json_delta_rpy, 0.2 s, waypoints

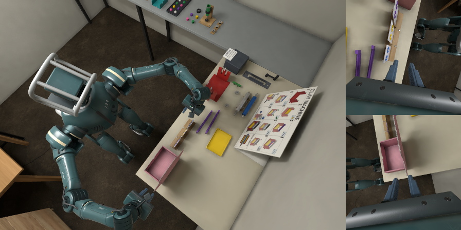R 565 -158 1056, -2 44 -90, 100 0 -2, 26. L 479 289 985, -21 -28 -94, -98 1 21, 28. Base. Camera 664 -12 1949, -24 24 -94, 81 58 -6

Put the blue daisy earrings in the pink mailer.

{"right": {"position": {"x": 6.3, "y": 1.8, "z": -3.1}, "rotation": {"roll": 0.3, "pitch": -0.4, "yaw": -0.1}}, "left": {"position": {"x": -0.2, "y": -0.1, "z": -0.1}}, "base": {"forward": -0.1, "left": 0.2, "turn_left": 0.0}}
